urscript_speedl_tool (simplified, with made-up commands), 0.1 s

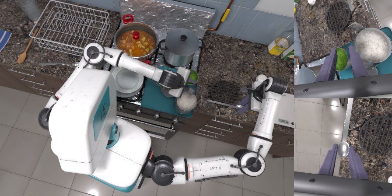R 503 878 300, 0 100 0, 25 0 97, 27. L 256 855 408, 58 77 26, -34 52 -78, 30. Base. Camera 1093, 3 93 37, 100 -4 0

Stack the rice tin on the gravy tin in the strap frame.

right: speedl(in_tool([0.000, 0.000, 0.000, 0.00, 0.00, 0.00]), a=5)
right: rq_move(255)
left: speedl(in_tool([0.037, 0.089, -0.022, 0.17, -0.11, 0.52]), a=5)
left: rq_move(195)
set_base([0.000, 0.000, 0.00])
